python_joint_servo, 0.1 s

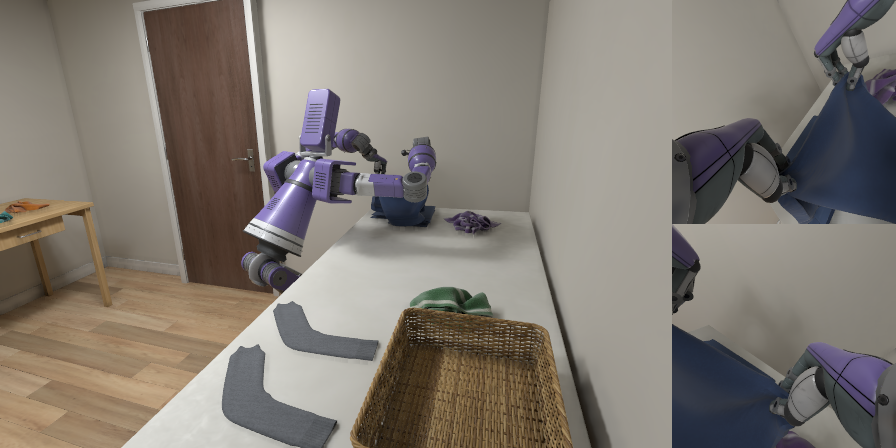R joints 114 63 -54 104 84 -73 10, 573 -240 993, 12 7 -99, 86 49 14, 1, tips 20 33 124, 21 50 126, 4 47 126, -13 47 122. L joints 147 13 -86 113 72 -98 99, 470 -63 994, 7 1 -100, -100 -3 -7, 3, tips 16 -32 124, 22 -50 126, 5 -49 126, -13 -48 122. Torso joints 290. Base. Camera -969 -1476 1393, 60 74 -30, 77 -64 -5
right.servo_j([1.987, 1.099, -0.938, 1.820, 1.463, -1.267, 0.171])
right.gripper.move(0.001)
right.move_thumb(0.020, 0.033, 0.124)
right.move_index(0.021, 0.050, 0.126)
right.move_middle(0.004, 0.047, 0.126)
right.move_ring(-0.013, 0.047, 0.122)
left.servo_j([2.557, 0.232, -1.506, 1.972, 1.265, -1.706, 1.731])
left.gripper.move(0.003)
left.move_thumb(0.016, -0.032, 0.124)
left.move_index(0.022, -0.050, 0.126)
left.move_middle(0.005, -0.049, 0.126)
left.move_ring(-0.013, -0.048, 0.122)
torso.move(0.290)
base.move(0.000, 0.000, 0.000)

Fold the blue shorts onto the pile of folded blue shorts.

right.servo_j([1.979, 1.028, -0.963, 1.751, 1.430, -1.267, 0.140])
right.gripper.move(0.000)
right.move_thumb(0.020, 0.072, 0.104)
right.move_index(0.018, 0.024, 0.112)
right.move_middle(0.005, 0.034, 0.118)
left.servo_j([2.517, 0.257, -1.538, 1.942, 1.232, -1.687, 1.723])
left.gripper.move(0.000)
left.move_thumb(0.021, -0.073, 0.103)
left.move_index(0.017, -0.024, 0.111)
left.move_middle(0.005, -0.035, 0.118)
left.move_ring(-0.012, -0.046, 0.122)
